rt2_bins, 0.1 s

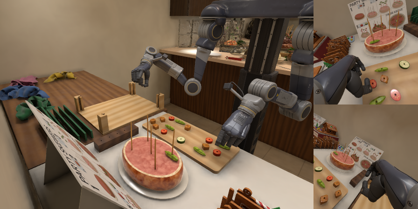R 439 -330 184, 32 37 -87, 85 30 44, 5, tips 17 33 106, 18 62 108, 6 44 74, -10 40 66, -21 39 60. L 424 92 81, 6 -31 -95, -99 -16 -1, 13, tips 17 -27 106, 17 -67 108, 6 -43 74, -10 -40 66, -22 -39 60. Base. Camera 965 328 489, -62 -66 -43, -73 68 1

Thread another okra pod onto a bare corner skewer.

0 128 128 128 128 128 128 242 128 128 128 128 128 128 128 128 128 128 128 128 128 128 128 114 131 123 128 127 131 219 128 128 128 128 128 128 128 128 128 128 128 128 128 128 128 128 128 128
